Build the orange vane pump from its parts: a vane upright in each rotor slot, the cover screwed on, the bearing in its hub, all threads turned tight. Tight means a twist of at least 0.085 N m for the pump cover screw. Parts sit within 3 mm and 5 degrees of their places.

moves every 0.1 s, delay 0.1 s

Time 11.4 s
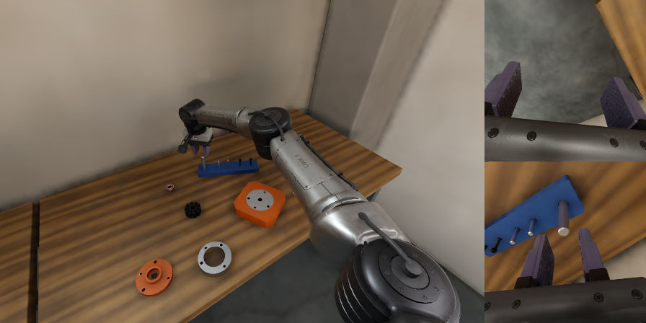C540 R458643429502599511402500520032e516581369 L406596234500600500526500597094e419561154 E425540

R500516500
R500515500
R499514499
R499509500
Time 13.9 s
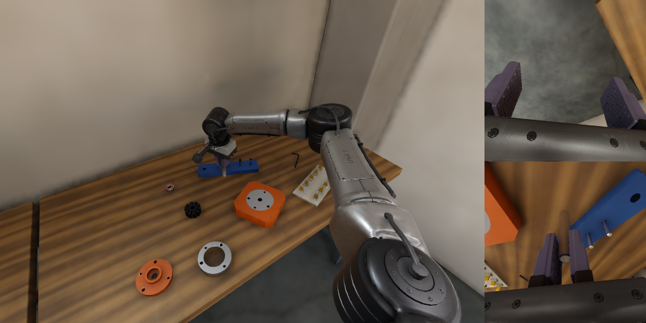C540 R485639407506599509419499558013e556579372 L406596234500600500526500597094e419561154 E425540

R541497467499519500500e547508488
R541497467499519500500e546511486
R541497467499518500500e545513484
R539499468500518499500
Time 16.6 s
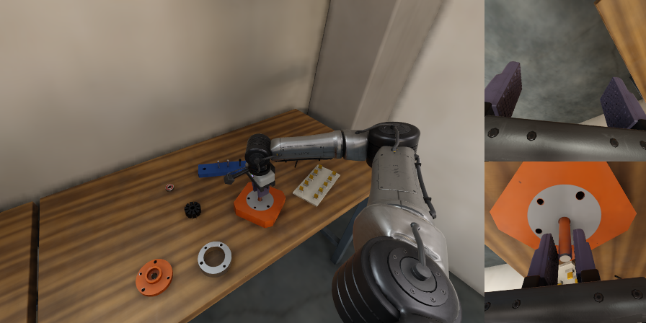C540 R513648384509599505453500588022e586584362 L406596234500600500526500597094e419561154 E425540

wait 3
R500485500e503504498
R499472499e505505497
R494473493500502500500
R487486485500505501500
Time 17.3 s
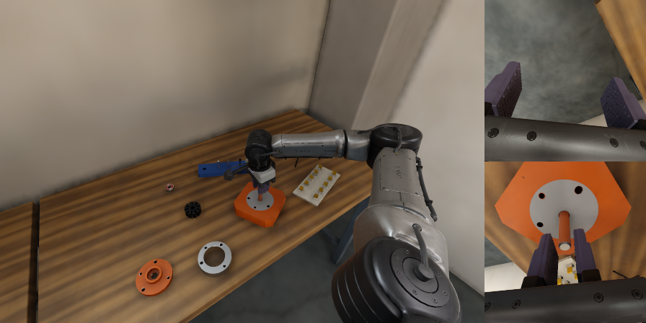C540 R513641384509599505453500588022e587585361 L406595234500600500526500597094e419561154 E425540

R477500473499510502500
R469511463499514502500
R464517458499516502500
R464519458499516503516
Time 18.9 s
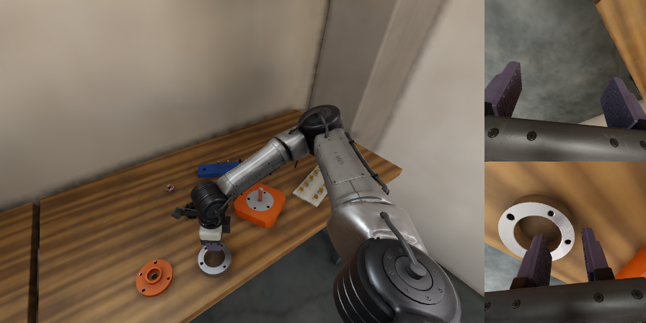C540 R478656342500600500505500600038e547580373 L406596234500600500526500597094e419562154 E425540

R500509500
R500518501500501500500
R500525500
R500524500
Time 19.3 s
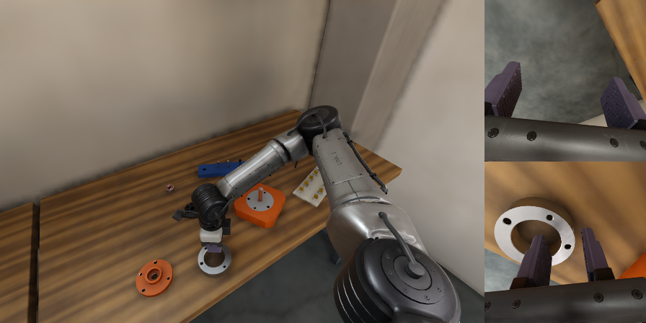C540 R477661342500600500506500600038e545581373 L406596234500600500526500597094e419562154 E425540

R501516500
hold
hold
R500499500500500500462
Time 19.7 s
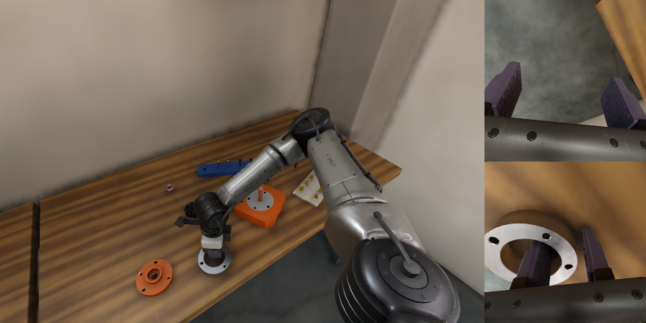C540 R478666342500600500506500600038e543582373 L406596234500600500526500597094e419562154 E425540

hold
hold
hold
hold
hold
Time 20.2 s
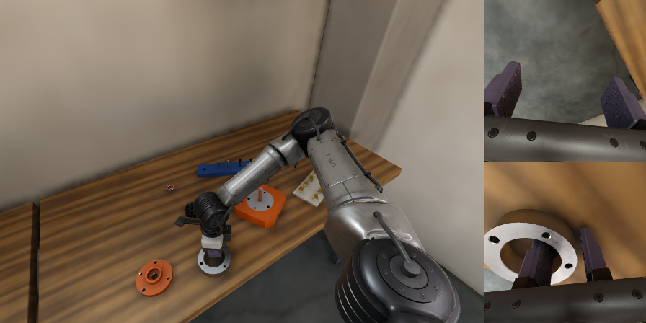C540 R478666342500600500506500600026e543582373 L406596234500600500526500597094e419562154 E425540

hold
hold
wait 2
R501492502500498500500
R502483505500494500500
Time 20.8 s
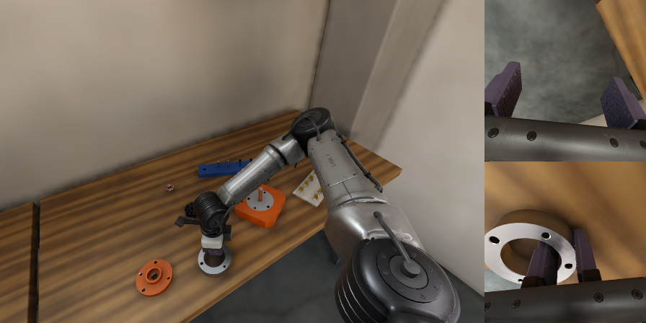C540 R478666343501600500505499600022e544582373 L406596234500600500526500597094e419562154 E425540

R507474513499483501500
R513469521499472500500
R518470527499465500500
R519473529499463500500
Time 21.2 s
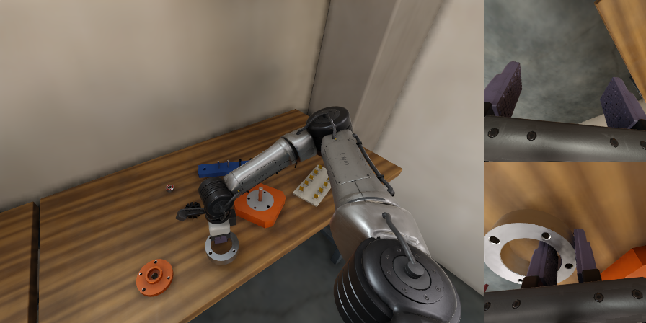C540 R483655350500600500470500595022e556581372 L406596234500600500526500597094e419562154 E425540

R518476530499462500500e537505491
R518476530500462500500e534508490
R519476529500462500500
R519476529499462499500
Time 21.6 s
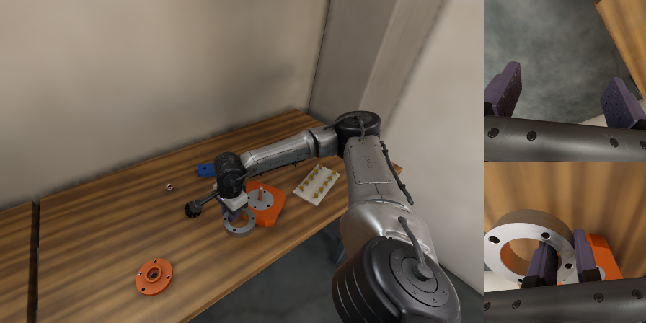C540 R491645362499600501425499566022e571583368 L406595234500600500526500597094e419561154 E425540

R519478530499462499500
R519480530500462499500
R519483529500462499500e518507492
R518486529500463499500
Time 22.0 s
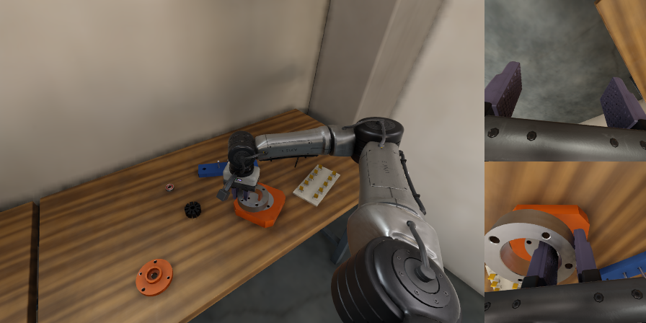C540 R499638374499600500401499517022e580584365 L406596234500600500526500597094e419561154 E425540

R515493525500469499500
R512502520500476499500
R507514511500486499500
R503523504
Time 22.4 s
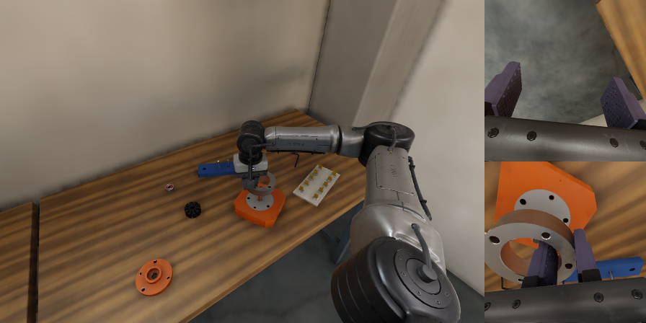C540 R504639381499600499402499481022e583585363 L406595234500600500526500597094e419561154 E425540

R500523501
R500518501
R500508501
hold
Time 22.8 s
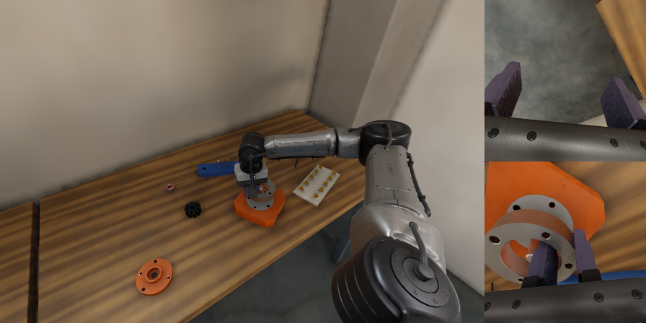C540 R504647382499600499402499481022e582584364 L406595234500600500526500597094e419561154 E425540

hold
R500503501
R500509501
R500511501e495501502
R500510501e497504501
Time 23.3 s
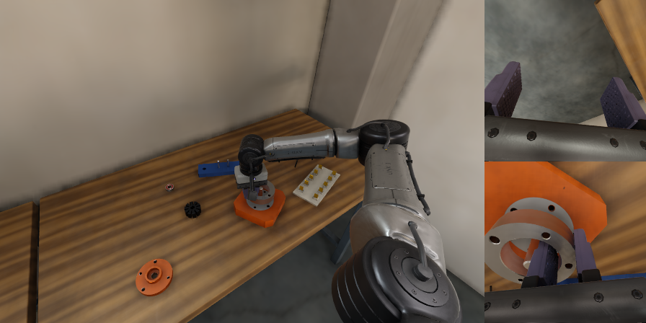C540 R504651381499600499402499481022e581584364 L406595234500600500526500597094e419561154 E425540

R500512502501501499500
R500513501
R500508501
hold
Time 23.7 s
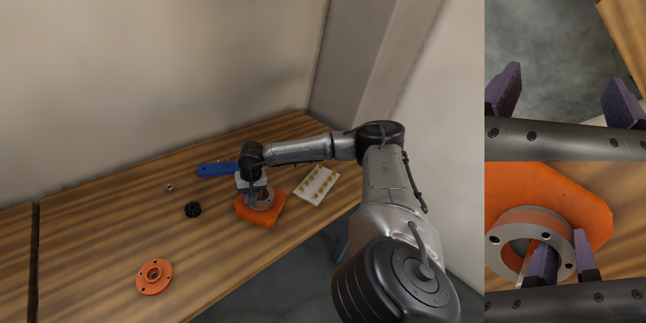C540 R504656382500600500402500482022e580585365 L406595234500600500526500597094e419561154 E425540

R500498501
hold
R500500500500500500510
R500500500500500500505
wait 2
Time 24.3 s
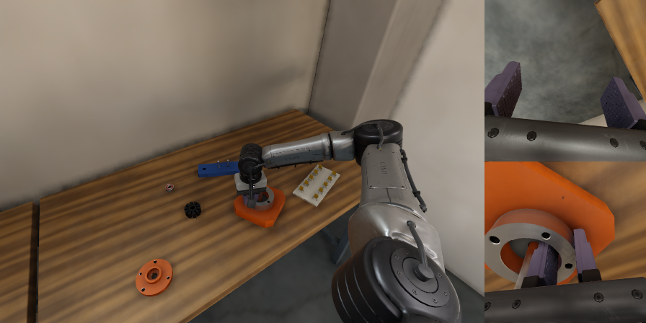C540 R504657382500600500402500482022e579585365 L406596234500600500526500597094e419561154 E425540

hold
hold
hold
hold
R500495500
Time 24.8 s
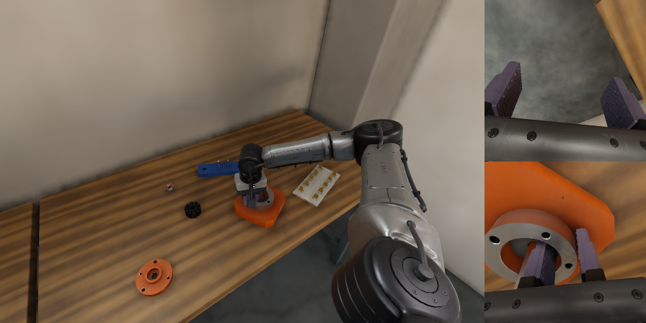C540 R504657382500600500402500482027e580585365 L406596234500600500526500597094e419561154 E425540

R500488500
R500480500
R499476500
R492478500500502499500
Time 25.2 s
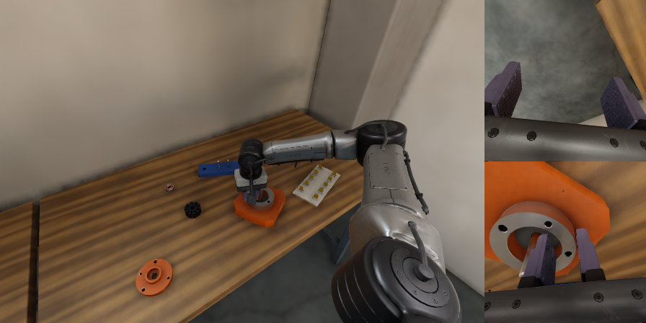C540 R504650382500600500402500482027e581585364 L406596234500600500526500597094e419561154 E425540

R483484499500504499540
R468494497500508500540
R457504496500512500540
R450510495500514500540
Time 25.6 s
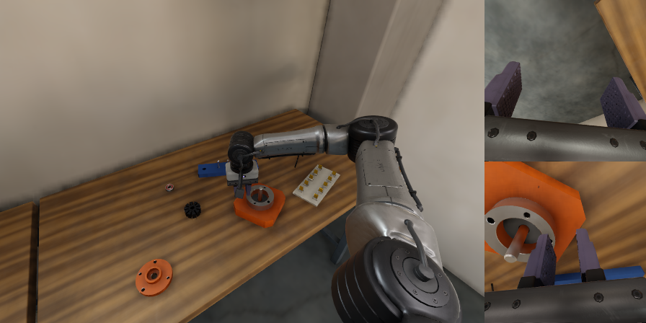C540 R492646381500600500400500492027e571582368 L406596234500600500526500597094e419561154 E425540

R448513495500514500540
R449513495500514501535
R450514495500514501500
R450514495500514500500e444494504
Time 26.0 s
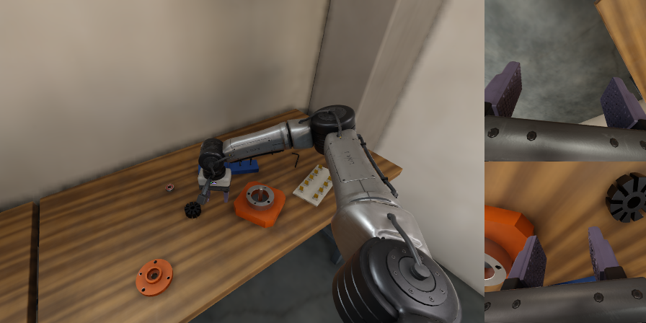C540 R471652379500600500401500513060e548579373 L406595234500600500526500597094e419561154 E425540

R452513495500513500500e445495501
R462510497500510501500e458497499
R475507498500507501500e472500498
R489503499501504500500
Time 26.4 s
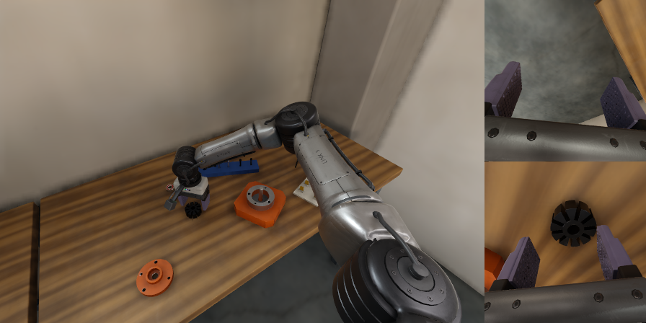C540 R455656377500600499404500527068e530578372 L406596234500600500526500597094e419561154 E425540

R496501499
R499500500500500500500
hold
hold
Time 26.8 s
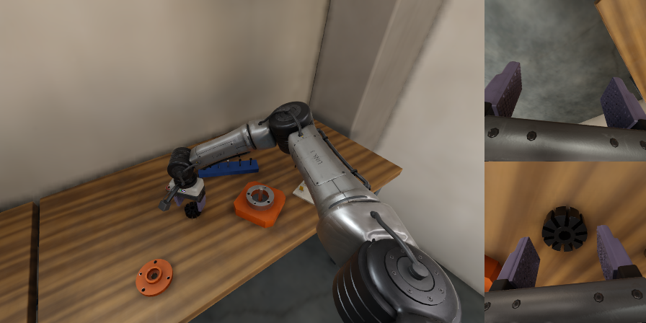C540 R454657377500600500404500529068e529578372 L406596234500600500526500597094e419561154 E425540

R501500500
hold
R501504500
R500510500500501500500
R500514500
R500513500
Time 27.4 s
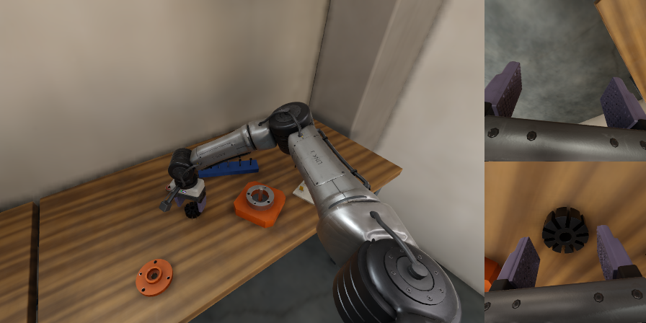C540 R454659377500600500404500530068e528579372 L406596234500600500526500597094e419561154 E425540

R500508500
R500504500
hold
hold
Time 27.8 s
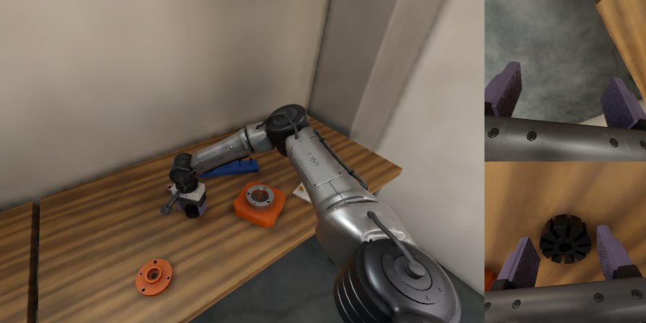C540 R454662377500600500405500530068e527580372 L406596234500600500526500597094e419561154 E425540

R500499500500500500460
R500499500500500500460
R500500500500500500460
hold
R500500500500500500460
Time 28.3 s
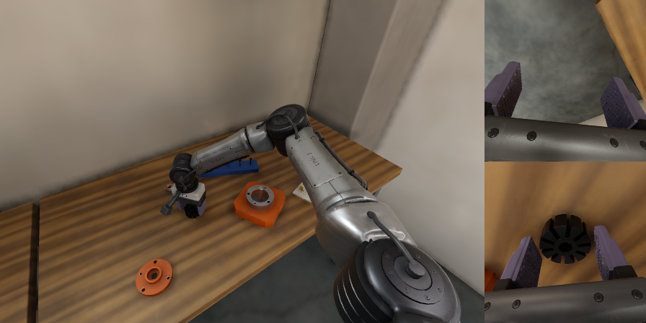C540 R454662377500600500405500530056e527580372 L406596234500600500526500597094e419561154 E425540

R500500500500500500490
R500500500500500500490
R500500500500500500490
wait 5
R501492500
R505484501500502500500
R518476503500508501500
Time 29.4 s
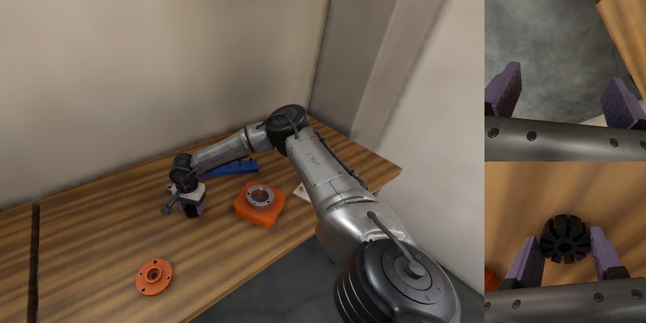C540 R455661377500600500405500530055e529579372 L406596234500600500526500597094e419561154 E425540

R532474505500513500500
R542474505500517500500
R545476505500518500500
R546477506500519500500
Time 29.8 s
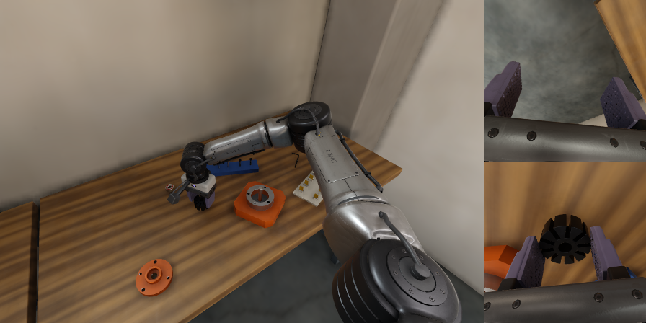C540 R468650379500600500412500548055e548579373 L406596234500600500526500597094e419561154 E425540

R547478506500519499500
R547477506500519499500
R547478505500519500500e550512486
R547479506500519500500e547514484
